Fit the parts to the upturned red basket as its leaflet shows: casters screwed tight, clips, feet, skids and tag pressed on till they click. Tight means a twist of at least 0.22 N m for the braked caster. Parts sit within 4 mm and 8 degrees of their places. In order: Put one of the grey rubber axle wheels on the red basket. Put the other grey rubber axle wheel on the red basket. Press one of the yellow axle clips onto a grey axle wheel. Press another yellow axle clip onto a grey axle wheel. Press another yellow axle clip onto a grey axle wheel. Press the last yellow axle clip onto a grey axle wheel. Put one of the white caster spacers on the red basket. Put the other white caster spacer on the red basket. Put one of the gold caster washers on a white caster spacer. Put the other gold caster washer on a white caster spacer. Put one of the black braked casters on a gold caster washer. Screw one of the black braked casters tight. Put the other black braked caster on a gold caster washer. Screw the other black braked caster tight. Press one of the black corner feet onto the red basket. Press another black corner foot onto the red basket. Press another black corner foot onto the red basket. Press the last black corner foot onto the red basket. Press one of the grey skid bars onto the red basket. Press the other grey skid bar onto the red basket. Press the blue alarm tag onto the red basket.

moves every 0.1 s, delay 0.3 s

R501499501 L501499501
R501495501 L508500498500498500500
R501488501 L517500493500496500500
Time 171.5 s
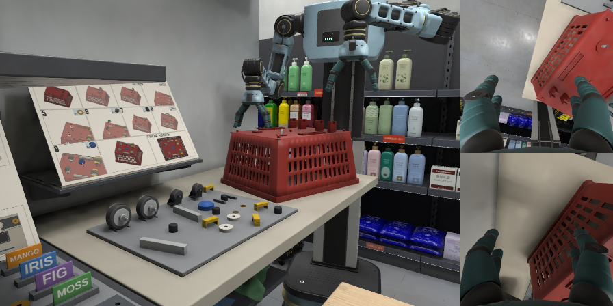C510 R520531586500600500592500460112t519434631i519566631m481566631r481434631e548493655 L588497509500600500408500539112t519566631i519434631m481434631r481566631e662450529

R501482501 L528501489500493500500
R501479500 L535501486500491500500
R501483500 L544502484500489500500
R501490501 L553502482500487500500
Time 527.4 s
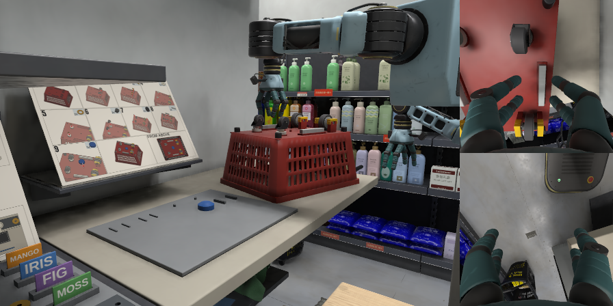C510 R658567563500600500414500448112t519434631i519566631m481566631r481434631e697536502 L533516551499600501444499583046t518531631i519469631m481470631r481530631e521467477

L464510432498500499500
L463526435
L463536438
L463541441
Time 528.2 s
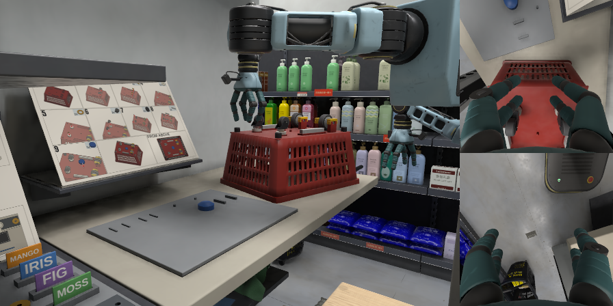C510 R657567563500600500414500448112t519434631i519566631m481566631r481434631e697536503 L509521508499600501444499583046t518531631i519469631m481469631r481531631e508469434

L466548447
L466548447
L467548448
L470545453
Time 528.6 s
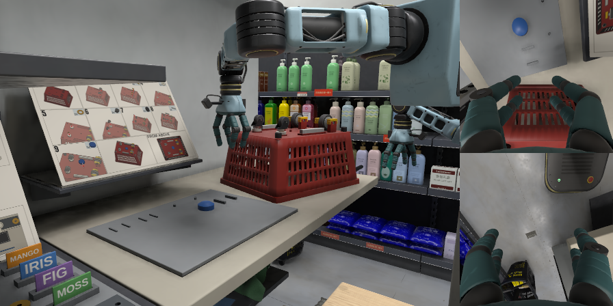C510 R657567563500600500414500448112t519434631i519566631m481566631r481434631e697536503 L496538489500600500444500583046t518531631i519469631m481469631r481531631e511472416

L475540460
L483531471
L490522482
L496512491
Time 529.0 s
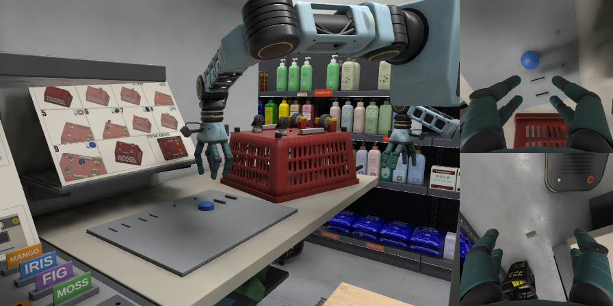C510 R657567563500600500414500448112t519434631i519566631m481566631r481434631e697536503 L484555472501600500444500583047t518531631i519469631m481469631r481531631e515473407

hold
hold
hold
hold
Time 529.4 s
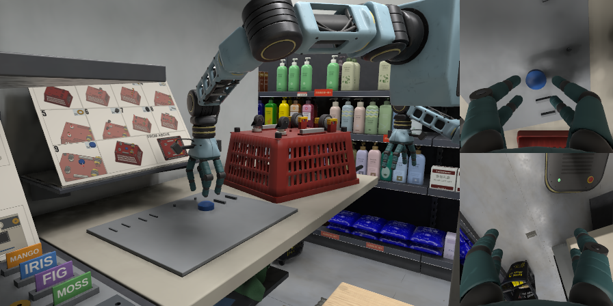C510 R657567563500600500414500448112t519434631i519566631m481566631r481434631e697536503 L480562466500600500444500583047t518531631i519469631m481469631r481531631e515473406

hold
hold
L502499501
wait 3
L501503500
L502508500
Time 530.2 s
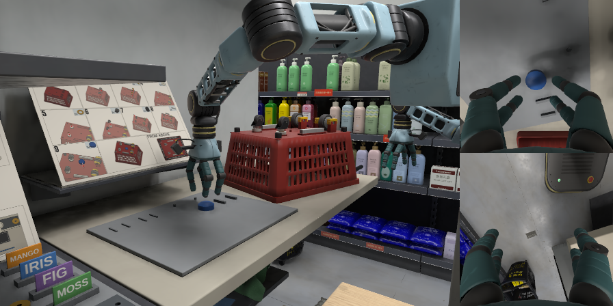C510 R657567563500600500414500448112t519434631i519566631m481566631r481434631e697536503 L480562466500600500444500583047t518531631i519469631m481469631r481531631e515473406

L502513500
L503516500
L502517500
L502516499
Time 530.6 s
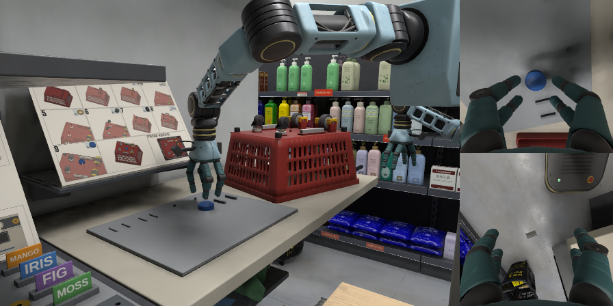C510 R657567563500600500414500448112t519434631i519566631m481566631r481434631e697536503 L480564466500600500444500583047t518531631i519469631m481469631r481531631e515474407

L501513499
L501510500
L501506499
hold
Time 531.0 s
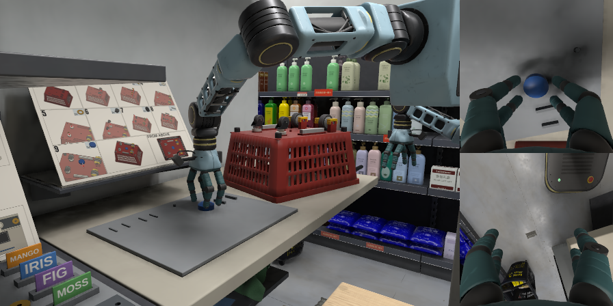C510 R657567563500600500414500448112t519434631i519566631m481566631r481434631e697536503 L481570466500600500444500583047t518531631i519469631m481469631r481531631e514475409

hold
Lt500494500i500505500m500506500r500494500
Lt500488500i500511500m500512500r500488500
Lt500488500i500512500m500512500
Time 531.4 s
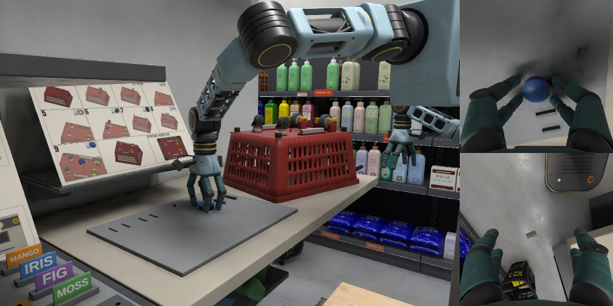C510 R657567563500600500414500448112t519434631i519566631m481566631r481434631e697536503 L481573466500600500444500583047t518531631i519469631m481469631r481531631e514476410

Lt500488500i500512500m500512500r500488500
Lt500499500i500508500m500501500r500496500
L501500500t500496498i500506498m500508497r500493498
Lt500491496i500513495m500516494r500486495
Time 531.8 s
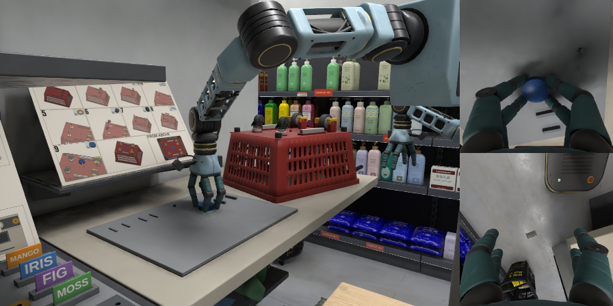C510 R657567563500600500414500448112t519434631i519566631m481566631r481434631e697536503 L481573466500600500444500583028t518521631i519477631m481478631r481522631e514476410

Lt500487495i500518493m500521492r500481492
Li500518493
hold
Lr500483493
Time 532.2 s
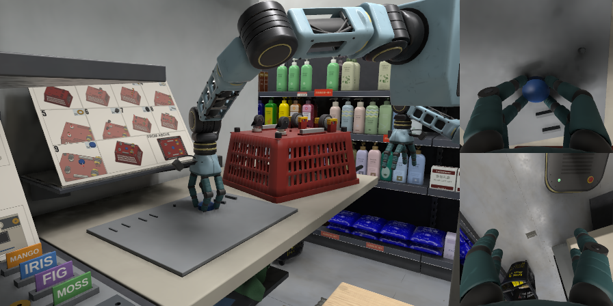C510 R657567563500600500414500448112t519434631i519566631m481566631r481434631e697536503 L481573466500600500444500583025t519520631i519479631m481479631r481520631e514476410

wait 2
L502493501
L503486502
L508475509
L515466518
L523457529
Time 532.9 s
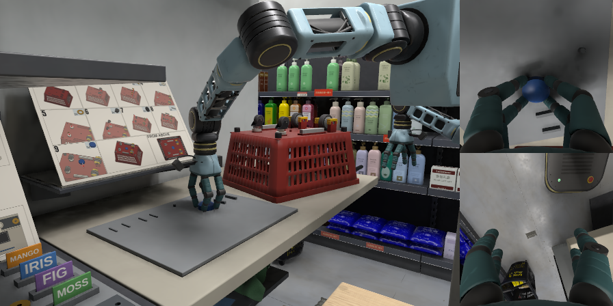C510 R657567563500600500414500448112t519434631i519566631m481566631r481434631e697536503 L481572466500600500444500583024t519519630i519479631m481480631r481519631e514476410

L528451537
L531447541
L533446543
L533446544
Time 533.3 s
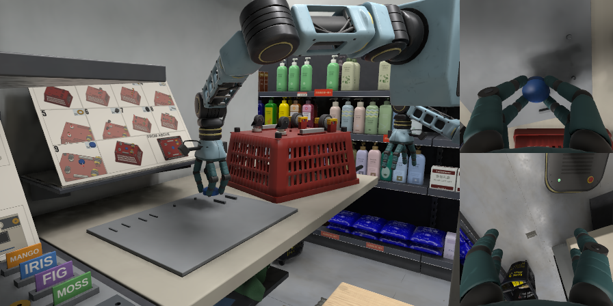C510 R657567563500600500414500448112t519434631i519566631m481566631r481434631e697536503 L485562471500600501444499583024t519519630i519479631m481480631r481519631e514474408

L534447545
L534448546
L535449546e488495541
L537450547499500499500e489491547
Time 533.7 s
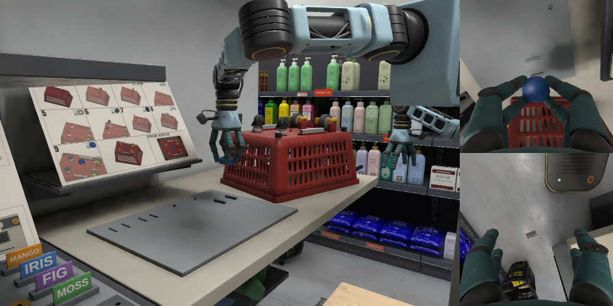C510 R657567563500600500414500448112t519434631i519566631m481566631r481434631e697536503 L496543486499600500444499583024t519519630i519479631m481480631r481519631e513473412

L539453548e492490552
L542457549
L545464549
L550474549
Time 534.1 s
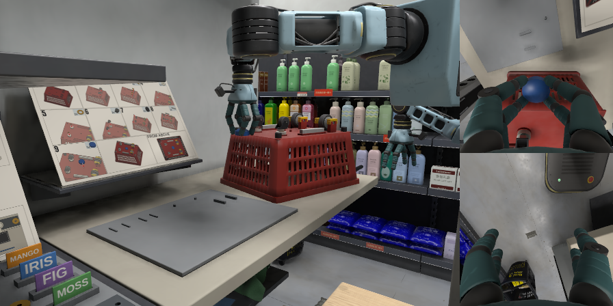C510 R657567563500600500414500448112t519434631i519566631m481566631r481434631e697536503 L507526502499600500444500583024t519519630i519479631m481480631r481519631e509472425

L555485549
L558498546
L559507543
L554514537
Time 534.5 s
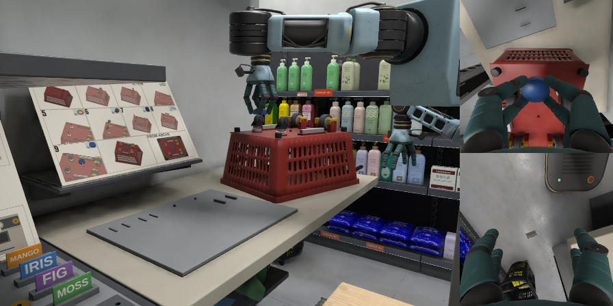C510 R657567563500600500414500448112t519434631i519566631m481566631r481434631e697536503 L523512519500600499444501583024t519519630i519479631m481480631r481519631e508469445

L545517530
L532517520501500499500
L519514511
L509509504
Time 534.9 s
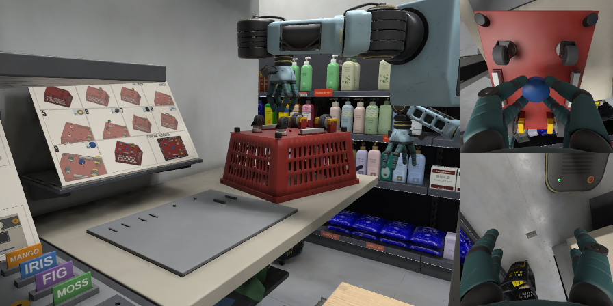C510 R658567563500600500414500448112t519434631i519566631m481566631r481434631e697536503 L543513535500600499444501583024t519519630i519479631m481480631r481519631e514469465

hold
hold
hold
hold
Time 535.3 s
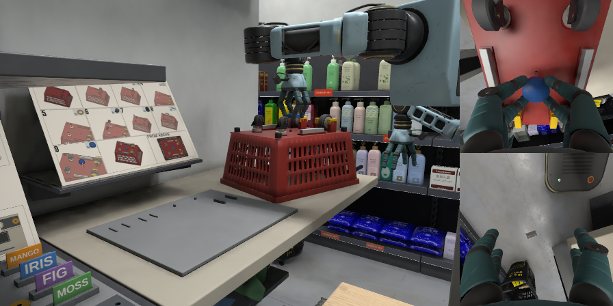C510 R658567563500600500414500448112t519434631i519566631m481566631r481434631e697536502 L552518541500600499444501583024t519519630i519479631m481480631r481519631e518471473

hold
hold
L499500498
hold
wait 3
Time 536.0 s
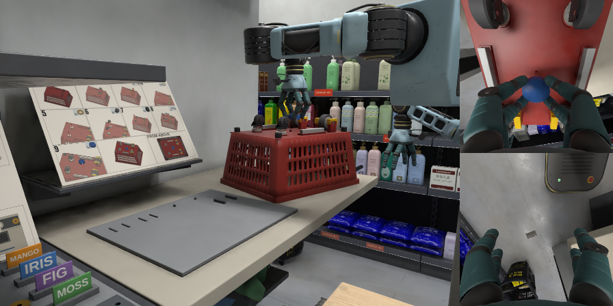C510 R658567563500600500414500448112t519434631i519566631m481566631r481434631e697536503 L552519541501600500444501583024t519519630i519479631m481480631r481519631e518471473

L499505498
L497512497e498500497
L495518495e497505494
L493520494t499490497i501518493m501519492r501483493e496507492
L495518494
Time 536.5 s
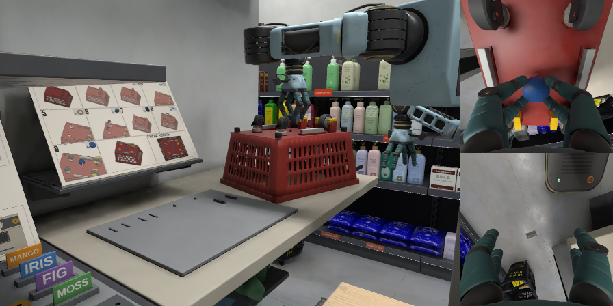C510 R658567563500600500414500448112t519434631i519566631m481566631r481434631e697536503 L551519541501600500444501583024t519519630i519479631m481480631r481519631e517472472

L497514496
L499511498i501517493m501519493r501482493
L500510499i501517493m501518493r501482493
L500509499i501517493m501518493r501482493
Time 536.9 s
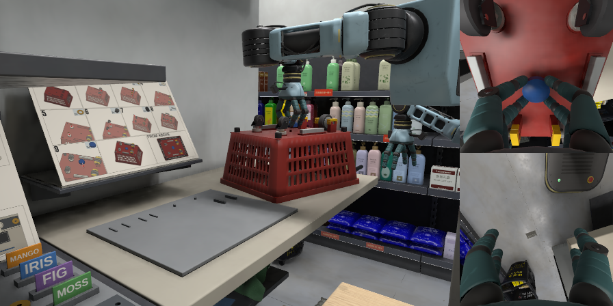C510 R658567563500600500414500448112t519434631i519566631m481566631r481434631e697536502 L549526539501600499444501583024t519519630i519480631m481480631r481520631e516473470

L501508499i501517494m501518493r501482493
L500507499i501517494m501518493r501482493
L500506499i501517494m501519493r501483494
L500502499i501517493m501519493r501483493
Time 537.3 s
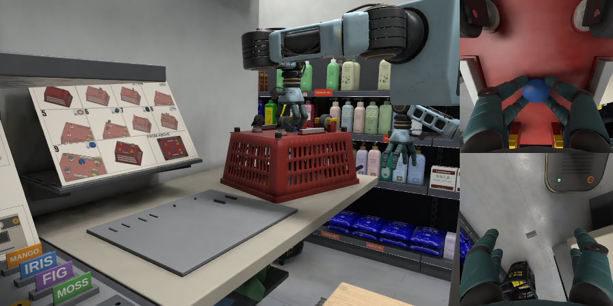C510 R658567563500600500414500448112t519434631i519566631m481566631r481434631e697536502 L549530539501600500444501583024t519520631i519480630m481480631r481520631e516475470

L500499499i501517493m501519493r501483493
L500498499i501517493m501519493r501482493
Li501517494m501519493r501483494
Li501517494m501519493r501483494
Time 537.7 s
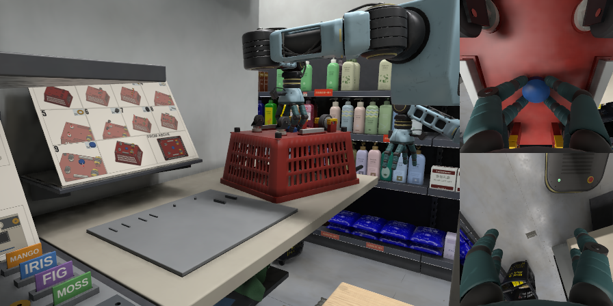C510 R658567563500600500414500448112t519434631i519566631m481566631r481434631e697536503 L549530539500600500444500583024t519519630i519480630m481480631r481519631e516475470

Li501517493m501519492r501483493
Li501517493m501519492r501483493
Lt500492498i501513495m501514495r501487495
Lt500497500i500505499m500505499r500495499
Lt500501500i500499500m500499500r500501500
Lt500503500i500497500m500497500r500503500
Lt500505500i500495500m500495500r500505500
Lt500510500i500490500m500491500r500510500
Lm500491500r500510500
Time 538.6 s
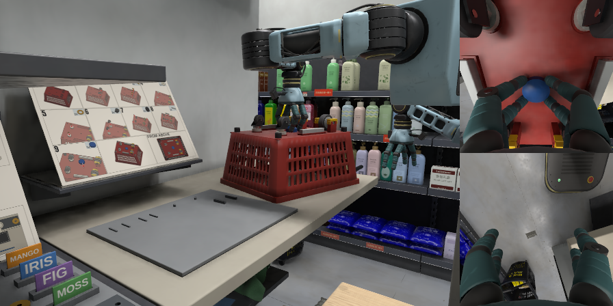C510 R658567563500600500414500448112t519434631i519566631m481566631r481434631e697536502 L549530539501600500444501583026t519520631i519478631m481479631r481520631e516475470

Li500495500m500495500r500506500
Lt500502500
hold
L501499499
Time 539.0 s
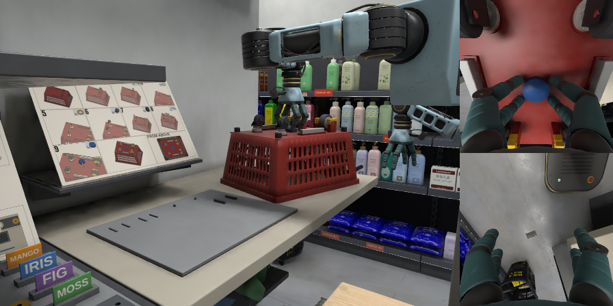C510 R658567563500600500414500448112t519434631i519566631m481566631r481434631e697536502 L549529539501600500444501583042t519529631i519471631m481471631r481528631e516475470

L501494499
L500485499t500506500i500494500m500494500r500506500
L500470500t500518500i500482500m500482500r500518500
L499455502t500521500i500478500m500478500r500522500
L499444506
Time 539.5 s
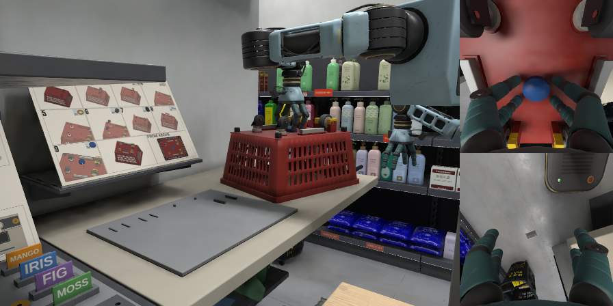C510 R658567563500600500414500448112t519434631i519566631m481566631r481434631e697536502 L549528539501600500444501583046t519531631i519469631m481469631r481531631e516475470

L498441509t500508500
L499442507i500496500
L500446501500500501500e507471506
L503453491e503469496
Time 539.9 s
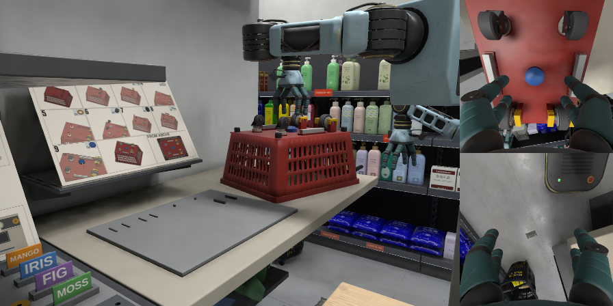C510 R658567563500600500414500448112t519434631i519566631m481566631r481434631e697536502 L549513540501600500444500583086t519551631i519449631m481449631r481550631e517469471

L506462481e499469487
L509476469e494475478
L510489461
L509500464
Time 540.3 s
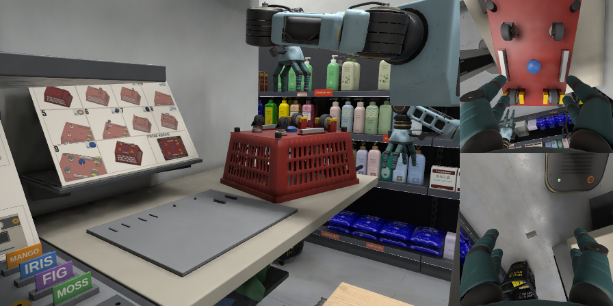C510 R658567563500600500414500448112t519434631i519566631m481566631r481434631e697536503 L549495540500600500444500583090t519553631i519447631m481447631r481553631e519460473

L506506473
L504506486
hold
L502501498
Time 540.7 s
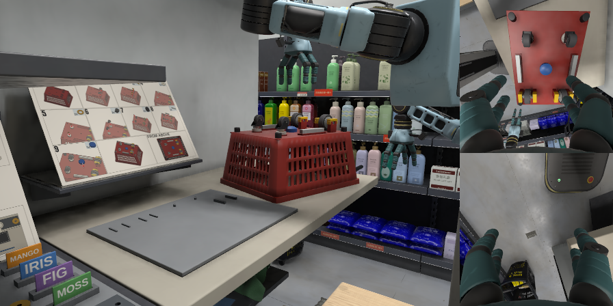C510 R658567563500600500414500448112t519434631i519566631m481566631r481434631e697536503 L552491529499600501444499583090t519553631i519447631m481447631r481553631e516454464

hold
hold
hold
hold
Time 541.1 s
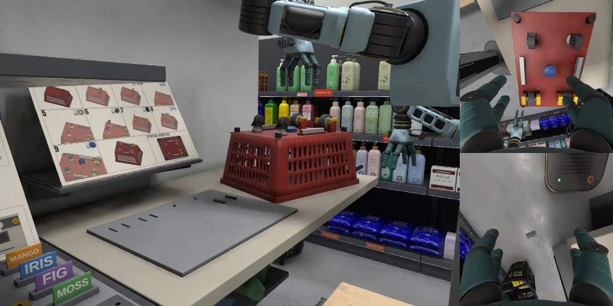C510 R658567563500600500414500448112t519434631i519566631m481566631r481434631e697536503 L552492527500600500444500583090t519553631i519447631m481447631r481553631e515454462

hold
hold
hold
hold
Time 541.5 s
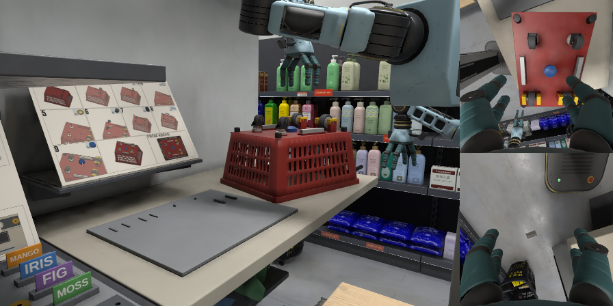C510 R658567563500600500414500448112t519434631i519566631m481566631r481434631e697536503 L552492526500600500444500583090t519553631i519447631m481447631r481553631e515454462

hold
hold
hold
hold
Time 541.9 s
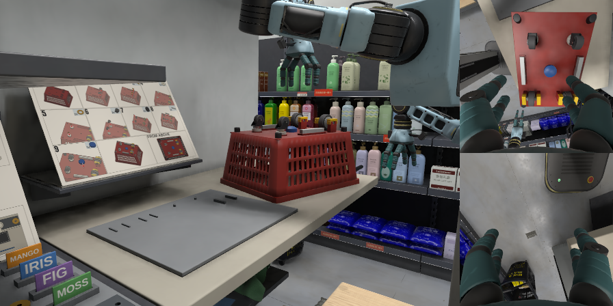C510 R658567563500600500414500448112t519434631i519566631m481566631r481434631e697536503 L552492527500600500444500583090t519553631i519447631m481447631r481553631e515454462

done
